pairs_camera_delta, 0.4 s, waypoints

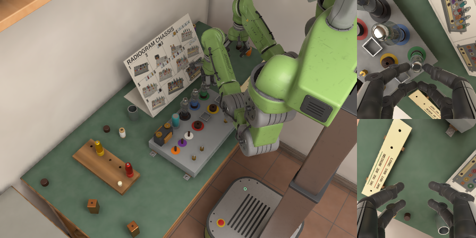R 267 -316 1705, -1 59 81, -100 -5 3, 42, tips 18 -29 146, 18 29 147, -18 29 146, -18 -29 147. L 133 -161 1593, 0 58 81, -22 -79 57, 22, tips 18 19 145, 18 -19 146, -18 -5 144, -18 9 145. Base. Camera 1341, 1 -59 -81

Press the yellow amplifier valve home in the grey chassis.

R: position x=+0 y=+1 z=-1 rotation rx=+0.2 ry=-0.6 rz=-0.2 grip=-1 thumb thumb_x=+0 thumb_y=+0 thumb_z=+0 index index_x=+0 index_y=+1 index_z=+0 middle middle_x=+0 middle_y=+0 middle_z=+0 ring ring_x=+0 ring_y=+1 ring_z=+0 | L: position x=-14 y=-31 z=-58 rotation rx=-0.4 ry=-0.4 rz=+0.2 grip=+17 thumb thumb_x=+0 thumb_y=+8 thumb_z=+1 index index_x=+0 index_y=-8 index_z=+1 middle middle_x=+0 middle_y=-20 middle_z=+2 ring ring_x=+0 ring_y=+15 ring_z=+2 | base forward=+0 left=-1 turn_left=+0.0
